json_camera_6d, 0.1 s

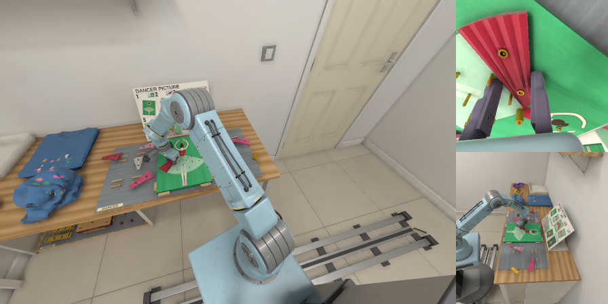R -307 39 817, 0 67 74, -86 -37 34, 36. Base. Camera 666, 0 -68 -73
{"arm": {"position": [-0.307, 0.039, 0.817], "rotation": [-0.505, 0.639, -0.580, -0.863, -0.373, 0.340], "gripper": 0.036}, "base": [0.000, 0.000, 0.000]}

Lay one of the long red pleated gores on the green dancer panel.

{"arm": {"position": [-0.308, 0.028, 0.806], "rotation": [-0.501, 0.640, -0.582, -0.865, -0.370, 0.338], "gripper": 0.036}, "base": [0.000, 0.000, 0.000]}
